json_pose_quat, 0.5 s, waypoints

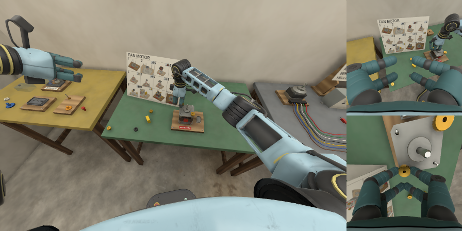R 593 -128 941, 0 1 -100, -90 44 0, 18, tips 19 -17 130, 19 18 131, -19 5 126, -19 -5 126. L 523 226 1237, 67 -47 -57, -58 -82 0, 24, tips 19 20 109, 19 -20 109, -19 -20 109, -19 20 109. Base. Camera 128 -12 1443, 60 -11 -79, -17 -99 0
{"right": {"position": [0.593, -0.128, 0.941], "rotation": [0.002, -0.530, 0.848, 0.003], "gripper": 0.018, "thumb": [0.019, -0.017, 0.130], "index": [0.019, 0.018, 0.131], "middle": [-0.019, 0.005, 0.126], "ring": [-0.019, -0.005, 0.126]}, "left": {"position": [0.523, 0.226, 1.237], "rotation": [0.141, 0.845, -0.268, 0.442], "gripper": 0.024, "thumb": [0.019, 0.020, 0.109], "index": [0.019, -0.020, 0.109], "middle": [-0.019, -0.020, 0.109], "ring": [-0.019, 0.020, 0.109]}, "base": [0.000, 0.000, 0.000]}

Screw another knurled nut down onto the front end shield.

{"right": {"position": [0.603, -0.149, 0.940], "rotation": [0.000, 0.121, 0.993, 0.003], "gripper": 0.004, "thumb": [0.019, -0.011, 0.128], "index": [0.019, 0.004, 0.126], "middle": [-0.019, 0.005, 0.127], "ring": [-0.019, -0.004, 0.127]}, "left": {"position": [0.523, 0.225, 1.237], "ring": [-0.019, 0.021, 0.109]}}
